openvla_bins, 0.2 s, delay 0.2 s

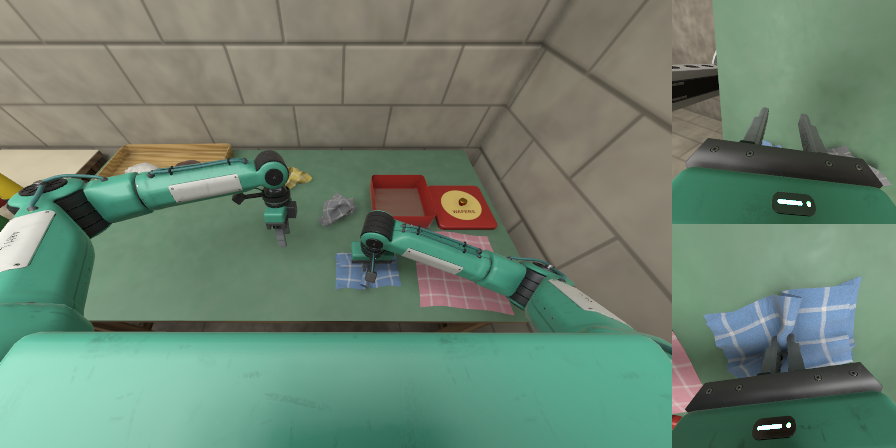R 99 135 699, 0 58 82, -100 0 0, 10. L -150 36 650, 0 77 63, 0 -63 77, 45. Base. Head 0 54. Camera 660, 0 -58 -81

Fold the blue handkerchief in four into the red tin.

128 123 120 128 128 128 12 128 128 128 128 128 128 104 128 128 128 128 128
